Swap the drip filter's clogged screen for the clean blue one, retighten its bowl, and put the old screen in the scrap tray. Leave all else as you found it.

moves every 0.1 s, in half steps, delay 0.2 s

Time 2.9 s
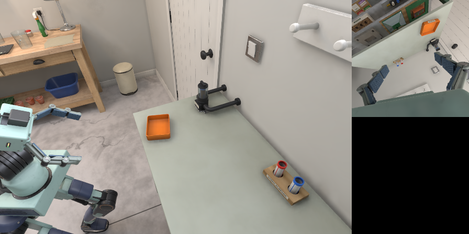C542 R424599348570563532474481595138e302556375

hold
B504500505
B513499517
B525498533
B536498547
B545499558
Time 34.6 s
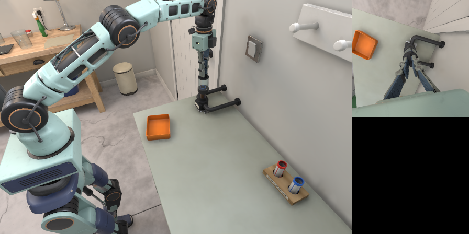C542 R524614460501600500564500577011e455544404

R464496416502512501500
R462520419502524501500
R469532435499532502500
R477536452496536502500e487474471
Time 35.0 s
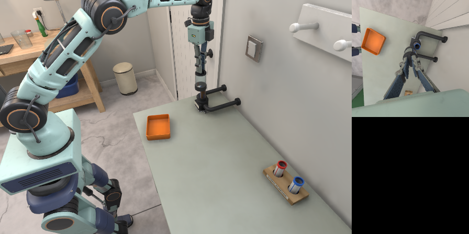C542 R518609446501600501569499573011e448526390

R484536468499538502500e494488483
R487536474500538500500
R487534474500538500500
R487534474500538500500
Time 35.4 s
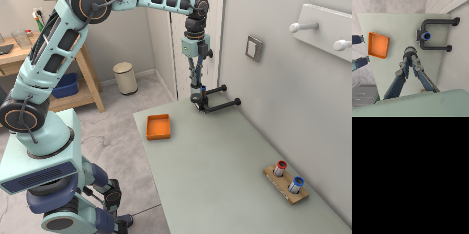C542 R513617437500600500586500551011e446521385

R487536474500538500500
R489534475500538500500
R487536474499538502500
R487540474499538502500
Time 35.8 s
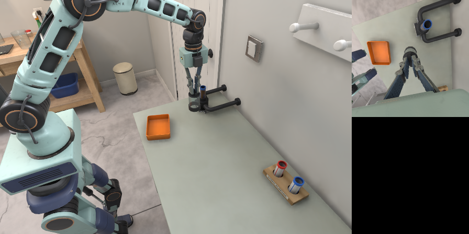C542 R510624431500600501597499525011e444519384

R490552478498534499500
R491562481498530499500
R493558489500516500500
R498548496
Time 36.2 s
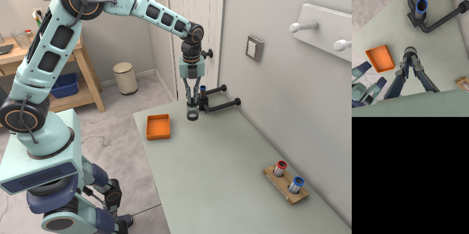C542 R508635426500600500600500498011e445520385

R500534500500500500500
R500524500
R500512500
hold
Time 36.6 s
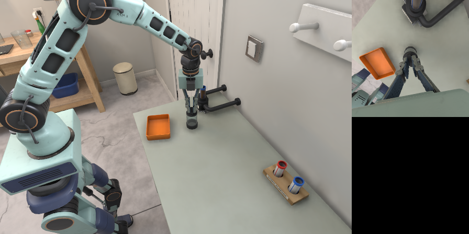C542 R507644425500600500600500493011e448524386

hold
R500502500500500500537
hold
hold
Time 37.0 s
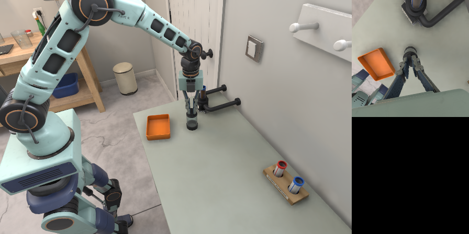C542 R507645425500600500600500493011e448524386

hold
hold
hold
R500490500
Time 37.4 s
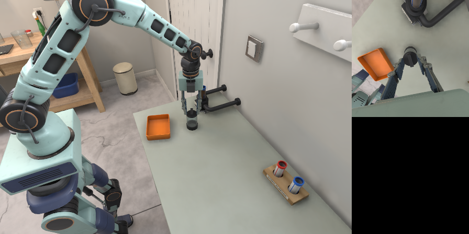C542 R507645425500600500600500493048e448524386

R500472500
R504456509504506498500
R508444526513518494500
R514450543522530490500
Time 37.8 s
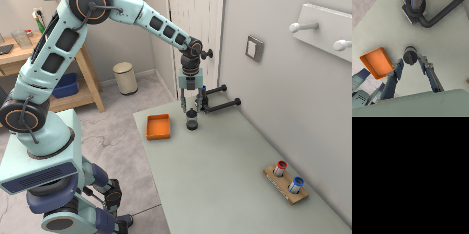C542 R508640426501600501600499491048e446521385

R521470559529540487500
R525486568531546486500
R524492570534548485500
R523492567533546483500
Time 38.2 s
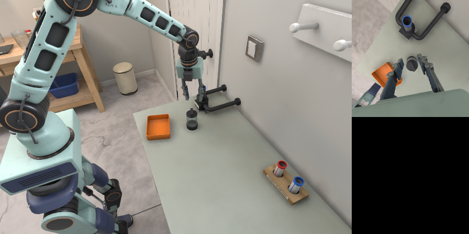C542 R512632437513597519593495463048e441517384

R524490563532544484500
R520492556529540487500
R515494537519528491500
R507496523513516494500
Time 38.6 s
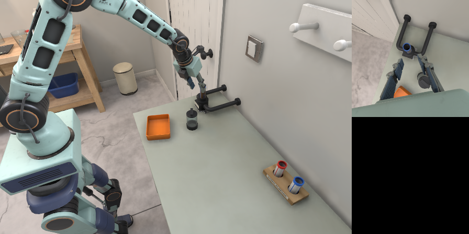C542 R517631451532589534575498434048e438515387

R504498509
hold
hold
R506516506500500500496
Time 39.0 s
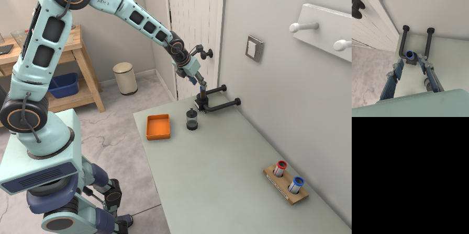C542 R518630454537586536570500428048e437515388

R513532513
R518544517
R518544520
R517540519
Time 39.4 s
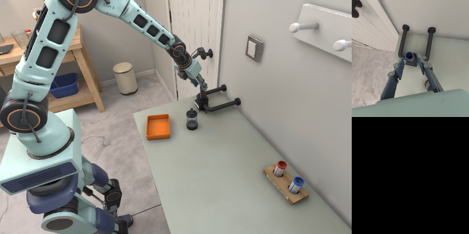C542 R520636456537586536570500428044e441519391

R514534515
R509518508
R502506501
hold
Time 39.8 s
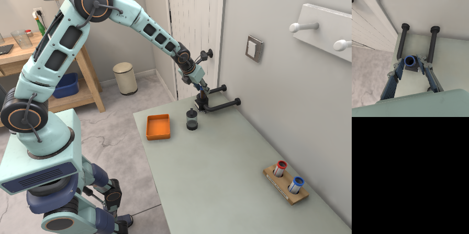C542 R523643460537586536570500428044e445525395

hold
R500500500498500499482
hold
R500498500500500500500
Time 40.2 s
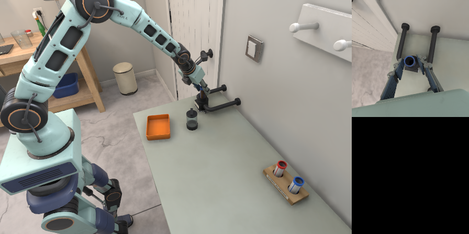C542 R523643460537586536570500428043e445525395

hold
R500496500
R499482502
R500464500500500500496
